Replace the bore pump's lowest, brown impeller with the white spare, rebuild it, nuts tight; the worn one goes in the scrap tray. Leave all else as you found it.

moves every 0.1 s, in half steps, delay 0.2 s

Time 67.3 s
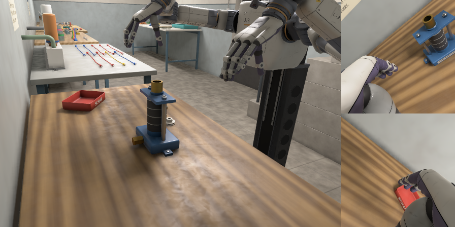C522 R481527478500600500409500458096t515488623i521606624m504606625r487607622l472604602e501502569 L549534406500600500591500542096t515512623i521394624m504394625r487393622l472396602e639532404

hold
B500504502
B500515506
B500529511
B500543516
B501553520
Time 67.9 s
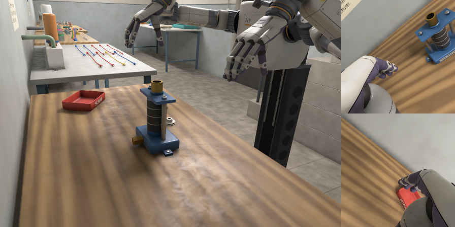C522 R483526474500600499410500457096t515488623i521606624m504606625r487607622l472604602e502502566 L552534403500600499590500543096t515512623i521394624m504394625r487393622l472396602e641532402

B502558523
B502559523
B503557522
B504549519
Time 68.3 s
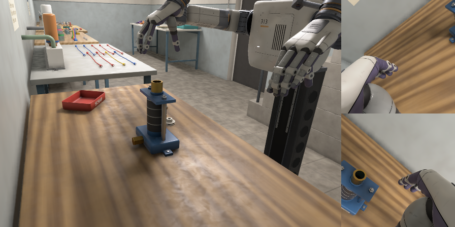C522 R498527443500600500412500452096t515488623i521606624m504606625r487607622l472604602e509502540 L570534376500600500588500548096t515512623i521394624m504394625r487393622l472396602e658532383

B504538516
B503525510
B501511504
hold
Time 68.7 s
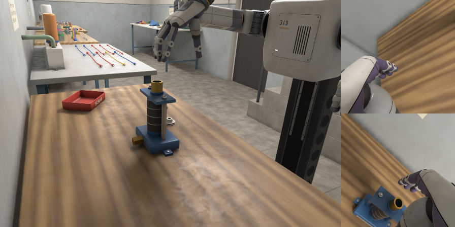C522 R511527417500600500415500447096t515488623i521606624m504606625r487607622l472604602e518501513 L587535354500600500585500553096t515512623i521394624m504394625r487393622l472396602e675532365

hold
hold
hold
hold
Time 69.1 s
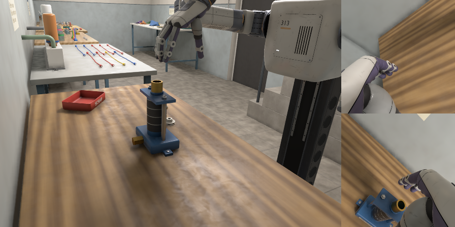C522 R511526417500600500415500447096t515488623i521606624m504606625r487607622l472604602e519501509 L587534355500600500585500553096t515512623i521394624m504394625r487393622l472396602e677532363

hold
hold
hold
hold
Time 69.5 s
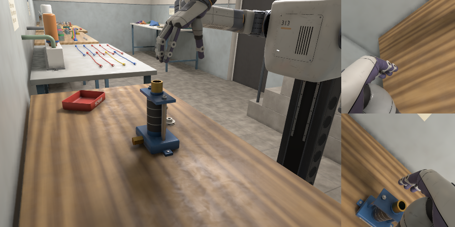C522 R511526417500600500415500447096t515488623i521606624m504606625r487607622l472604602e519502509 L588534354500600500585500553096t515512623i521394624m504394625r487393622l472396602e677532363

hold
Li499500500m500505500r500501500
Li497500500m500529496r500518501l500505503
Li496500500m501553477r501547490l503533506
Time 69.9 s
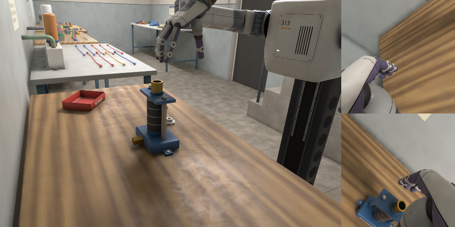C522 R511526417500600500415500447096t515488623i521606624m504606625r487607622l472604602e519502509 L588534354500600500585500553096t515512623i521394624m504394625r487393622l472396602e677532363

Li495500500m502551460r502562461l507560489
Lm502529457r502542450l507556459
Lm501509473r501515459l502527455
Lm500501490r501502482l501504474
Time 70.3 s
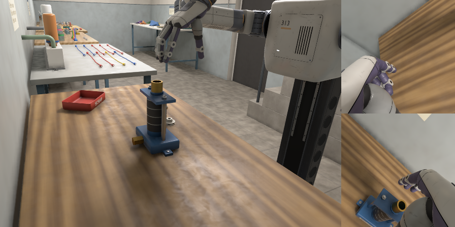C522 R511526417500600500415500447096t515488623i521606624m504606625r487607622l472604602e519502509 L588534354500600500585500553074t515512623i516395624m505452593r489454596l477447600e677532363

Lm500501497
Lr500500498l501500498
Ri499500500m500495500r500499500
Ri497500500m500471496r500482501l500495503 Ll500500498
Ri496500500m501447477r501452490l503467506 Ll500500498
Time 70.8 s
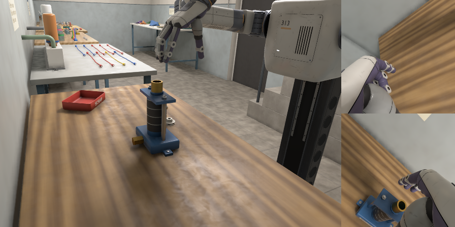C522 R511526417500600500415500447096t515488623i521606624m504606625r487607622l472604602e519502509 L588534354500600500585500553072t515512623i515395624m506457575r490460567l479462563e677532363

Ri495500500m502449460r502439461l507440489
Rm502471456r502458450l507444459
Rr501485460l502473455 Ll500500499
Rm500499490l500496471
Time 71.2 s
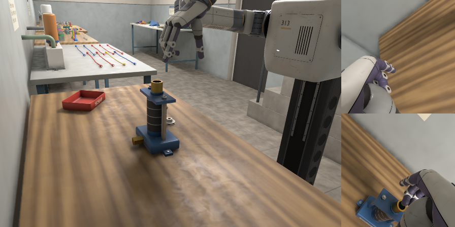C522 R511526417500600500415500447076t515488623i517605624m505553602r488555608l476566607e519502509 L588534354500600500585500553072t515512623i515395624m506457575r490460566l479461561e677532363

Rm500499497
Rr501500498l500501497
R503502499498500499500r501500498l501500498
R507504494496500494500l501500499
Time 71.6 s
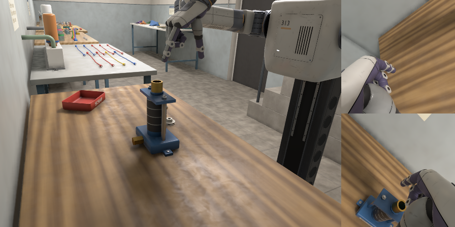C522 R511526417500600500415500447072t515488623i515605624m506544575r489540568l478539561e519502509 L588534354500600500585500553072t515512623i515395624m506457575r490460566l478461560e677532363

R514508488492502488500r500500499e499504502
R523510482486502481500e498504504
R533514475481504472500e498506506
R541514470478504464500e497512507
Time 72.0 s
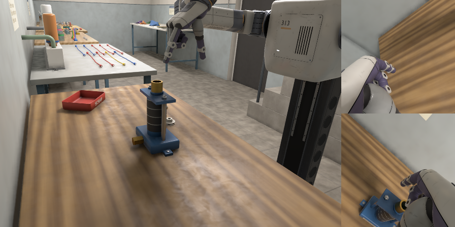C522 R513527415504600497415502447072t515488623i515605624m506543574r490540566l479539560e519502509 L588534354500600500585500553072t515512623i515395624m506457575r490460566l478461560e677532363

R550514465473508456500e497512507
R559510460470512448500e496516509
R566502459468514438500e496518509
R571490457466518427500e495518511
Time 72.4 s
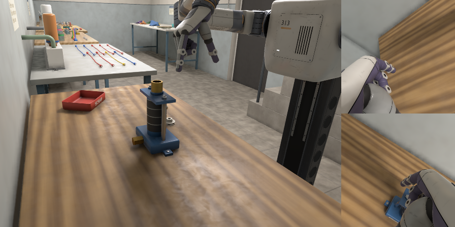C522 R521530409526595482415513449072t515488623i515605624m506543574r490540566l479539560e518504510 L588534354500600500585500553072t515512623i515395624m506457575r490460566l478461560e677532363

R573480457467524416500e496524509
R568464458469528406500e495528511
R559450460470532398500e495528511
R543438462474536389500e495526515
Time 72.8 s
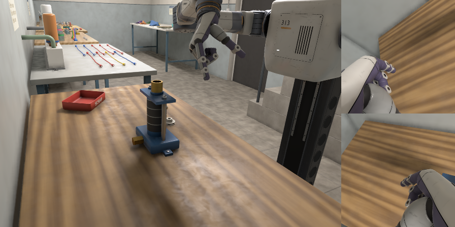C522 R536527400561567458422542453072t515488623i515605624m506543574r490540566l479539560e518507512 L588534354500600500585500553072t515512623i515395624m506457575r490460566l478461560e678531363

R524426465477540377500e496530514
R500420470484542367500e497530518
R471422477487542359500e497534516
R440430483492542353500e498534521
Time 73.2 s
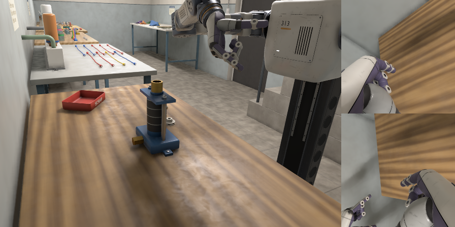C522 R546513391575503434458580457072t515488623i515605624m506543574r490540566l479539560e517513514 L588534354500600500585500553072t515512623i515395624m506457575r490460566l478461560e677532363

R413442489494542347500e498534519
R393456495493540345500e499532517
R383464504490538346500
R381466514487534348500
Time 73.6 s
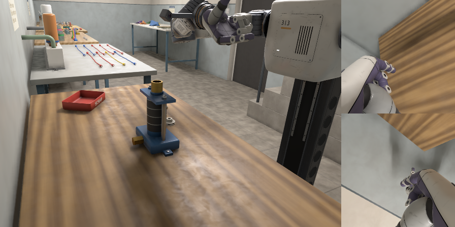C522 R535496386523445420533582453072t515488623i515605624m506543574r490540566l479539560e516518517 L588534354500600500585500553072t515512623i515395624m506457575r490460566l478461560e677532363

R388464522485530354500
R399468526480526361500
R413474530480524365500
R425492533481522368500
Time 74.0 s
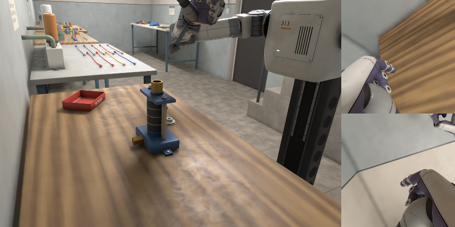C522 R508490389446457428575515435072t515488623i515605624m506543574r490540566l479539560e516522520 L588534354500600500585500553072t515512623i515395624m506457575r490460566l478461560e677532363

R437506534484520375500
R453524534487520379500
R470534535491520385500
R488542534496518389500
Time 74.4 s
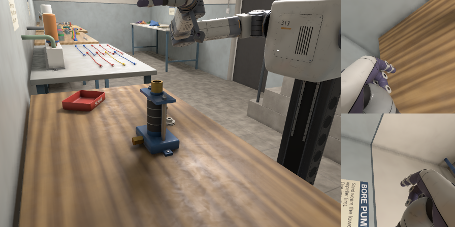C522 R492490395421513440546448428072t515488623i515605624m506543574r490540566l479539560e516521520 L588534354500600500585500553072t515512623i515395624m506457575r490460566l478461560e677532363

R503544534501516398500e500498500
R515546535504514404500e498492504
R525542537508514412500e498490506
R529542539513512420500
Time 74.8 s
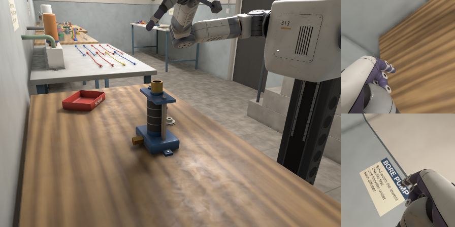C522 R489499403445565447488431428072t515488623i515605624m506543574r490540566l479539560e516522519 L588534354500600500585500553072t515512623i515395624m506457575r490460566l478461560e677532363

R522542544518512429500
R509546550524510440500
R493550556527510453500
R476554560528506464500e498504510
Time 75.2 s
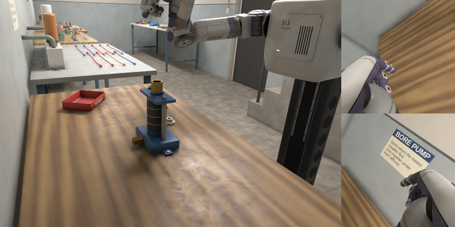C522 R496509411484589456448455427072t515488623i515605624m506543574r490540566l479539560e516521521 L588534354500600500585500553072t515512623i515395624m506457575r490460566l478461560e677532363

R464556563529504473500e498508514
R459554559528502480500e499508513
R465544550523502486500e498502510
R475532537517500492500e499502508
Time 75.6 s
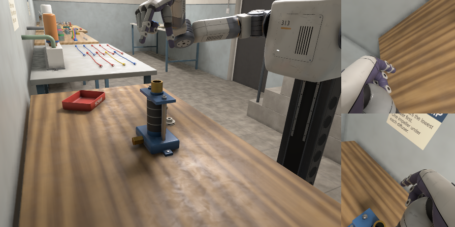C522 R493520423508596474436485425072t515488623i515605624m506543574r490540566l479539560e516522523 L588534354500600500585500553072t515512623i515395624m506457575r490460566l478461560e677532363

R483518523509500495500e498500504
R493508510505500498500e500500500
hold
hold
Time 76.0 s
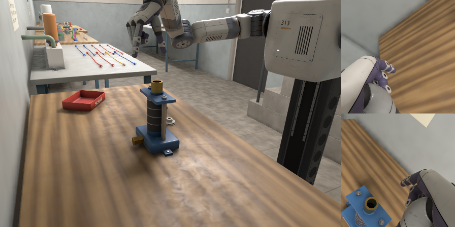C522 R488527431515598486435499424072t515488623i515605624m506543574r490540566l479539560e515522525 L588534354500600500585500553072t515512623i515395624m506457575r490460566l478461560e677532363

hold
hold
R500502500t500505502i500490502 L489500506500502500500t500495502i500510502
R500506500t500512501i500483498 L474502515502504501500t500488501i500517498
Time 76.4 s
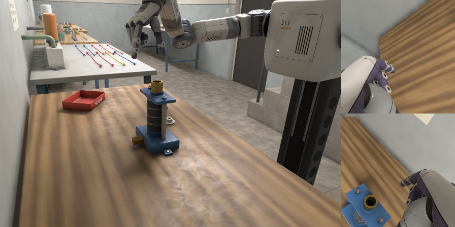C522 R488527432516598487435500424072t515488623i515605624m506543574r490540566l479539560e515522525 L588534354500600500585500553072t515512623i515395624m506457575r490460566l478461560e677532363

R498512499t500512501i500485496 L450502531504510502500t500488501i500515496
R498516499t500511498i500487487 L426502544504514500500t500489498i500513487
R498518499t500510493i501488485 L409502554506516501500t500490493i501512485
R499520502t500512486i501489489 L403504558506516502500t500488486i501511489
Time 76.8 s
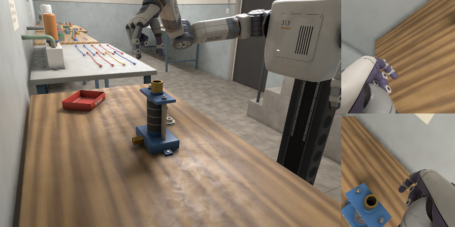C522 R488528432515598487435500424050t515500624i515587621m506543574r490540566l479539560e515523525 L581535358499600502587500549050t515500624i515413621m506457575r490460566l478461560e672534363

R499524502t501510485i502490495 L402504560506518502500t501489485i502510495
R500526500t501511489i502490499 L402504560506518502500t501489489i502510499
R500526500498500499500t501511495i501495500 L402504560507518503500t501489495i501505500
R500526500t501510498i500495500 L402504560507518503500t501490498i500505500
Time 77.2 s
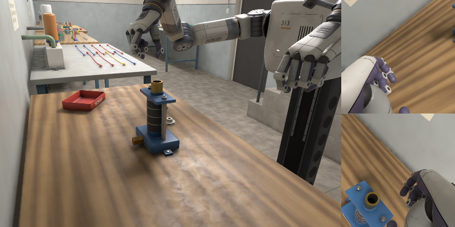C522 R488532432516598487435500424028t516515609i517572608m506543574r490540566l479539560e516525526 L562535370499600506592498539027t516485609i517428608m506457575r490460566l478461560e651538363

R499524502i500498499 L402504560507518503500t500497499i500502499m500500499
R499522502t500506498i501490496m500500498r500500498l500501498 L403504558506518502500t500494498i501510496m500500497r500500498l501499498
R500520500t500501500i500498500m500501500r499500500l501500500 L402504560506518502500t500499500i500502500m500499500r501500500l501500500
R501518498t500501500m500500501l500500501 L402504560506518502500t501498501m500500501
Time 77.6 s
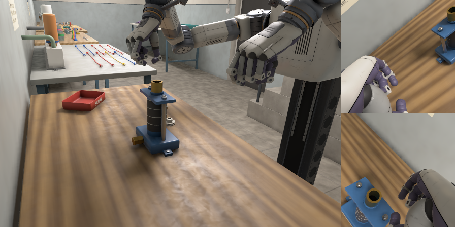C522 R487537432516598486435500424013t517526606i517566607m506543574r490540566l479539559e516528528 L542536382499599511596498527015t517475606i518434607m506457574r490460566l478461560e632539368

R500516500i500500501m500500501r500500501l500500501 L400504559507518503500t500499500i500500501r500500501
R500514500t501510496i502490495m500500498r500500498l500500498 L400504559507518503500t501490496i502510496m500500498r499500498l500499498
R500512500t500501500i500501500m500501500r501500500l501500500 L402504560507518503500t500499500i500499500m500499500r499500500l500499500
R500510500m500500501 L402506560505516504500t500501501m500500501
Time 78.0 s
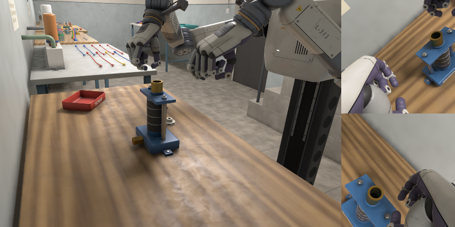C522 R487541432516598486435500424009t517528606i518562607m506543574r490540566l478539559e517530528 L523537394500599515599498514009t517471606i518438607m506457574r490460566l479461560e615537375

R500508500r500500501l500500501 L406508555505516504500r500500501l500500501
Ri499502501 L414512552506516502500i499498501
R500502500 L441524536506510502500
L471534516
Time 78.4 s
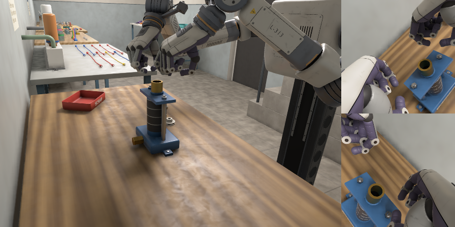C522 R487543432516598486435500424009t517529606i518564607m506543574r490540566l479539559e517532529 L504538405501598519600499502009t517470606i518436607m506457574r490460566l479461560e600533386

L493528501
L498512499499500502500
hold
hold
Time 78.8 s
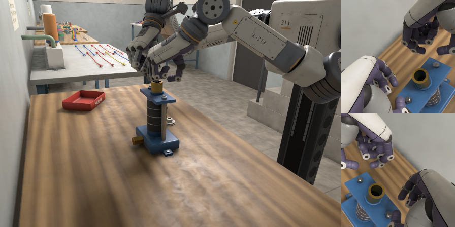C522 R487543432516598486435500424010t517529606i518564608m506543574r490540566l478539559e517532529 L498543409500598521600500499009t517470606i518436608m506457574r490460566l478461560e595533391

hold
R504528502 L504528502
R505554504 L507554503
R505566504 L507566503
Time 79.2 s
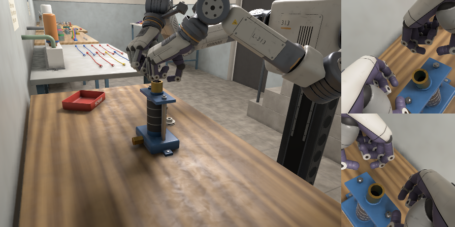C522 R487543432516598486435500424010t517529606i518564608m506543574r490540566l478539559e517532529 L498543409500598520600500499009t517470606i518436608m506457574r490460566l478461560e595533391

R502552505 L505552504
R501532518 L512532512
R501512529 L523512518
R516500509 L518500495
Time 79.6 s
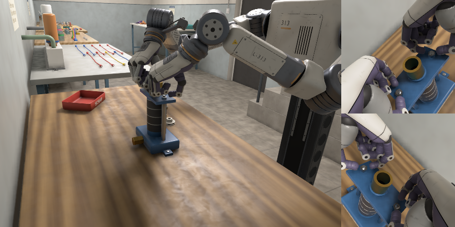C522 R488554433516598486435500424010t517529606i518564608m506543574r490540566l478539559e518538532 L499555410500598520600500499009t517470606i518436608m506457574r490460566l478461560e598540391

R530500480 L506500466
R519502456 L481502459
R494502454i501495499 L464502472i500503499
R466500483 L467500516i500502499
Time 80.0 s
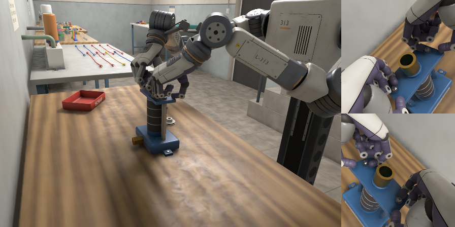C522 R491555434516598485435499424011t517529606i517568609m506543574r490540566l478539559e519539534 L501555409500598520600500499010t517470606i517433608m506457574r490460566l478461560e600542390

R456500522i500499500 L484498547
R480500546e494496539 L518498545
R507502549i500501500 L536502527t505499500i500500501e528522480
R529504519t496503499 L530504480
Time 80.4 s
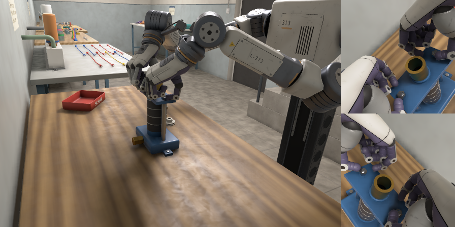C522 R487555431516598486435500424012t523527607i518564608m506543574r490540566l478539559e519538529 L497555411500598521600500499010t515471606i518436607m506457574r490460566l478461560e596539393

R542500479t499501500 L512500453t501500500
R522498453 L483500458t499500500
R497500451i501496499 L465502476t499500500i500502499
R463500484 L468500519i500501499
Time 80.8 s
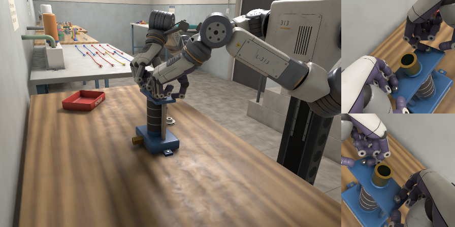C522 R490555434516598485434499425011t517530606i517568609m506543574r490540566l478539559e518538535 L501555409500598520600500499010t518471606i518434609m506457574r490460566l478461560e600542390

R456500522 L484500547
R480500546 L519500543
R505502548 L537502525t504499499
R527504523t494502499 L530502480
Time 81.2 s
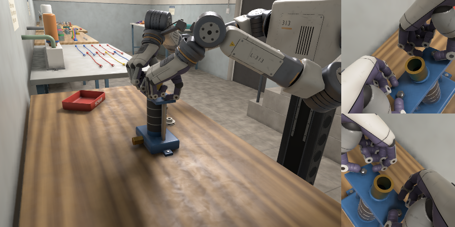C522 R487555430516598486435500424011t523528608i518565608m506543574r490540566l478539559e518537529 L497555411500598521600500499010t515471607i518436608m506457574r490460566l478461560e597539392

R544500480t499501500 L511500455
R522500455 L481500457
R498502449t501500500 L464502473
R466500483 L468498519
